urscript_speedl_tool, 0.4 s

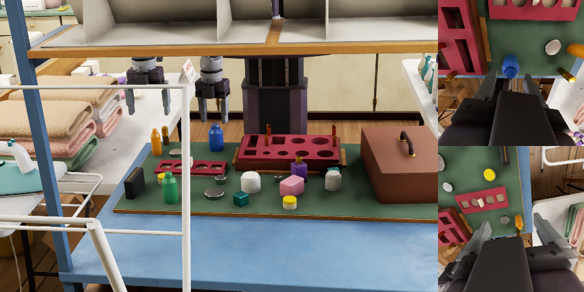R -231 557 1542, 0 100 0, -99 0 16, 94. L -51 632 1643, 0 100 0, -94 0 33, 58. Base. Camera 750, -2 40 91, 100 6 0

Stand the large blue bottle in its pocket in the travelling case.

speedl(in_tool([0.000, 0.000, 0.000, 0.00, 0.00, 0.00]), a=5) # right
rq_move(0) # right
speedl(in_tool([0.000, 0.000, 0.112, 0.00, 0.00, 0.00]), a=5) # left
rq_move(98) # left
set_base([0.000, 0.000, 0.000])
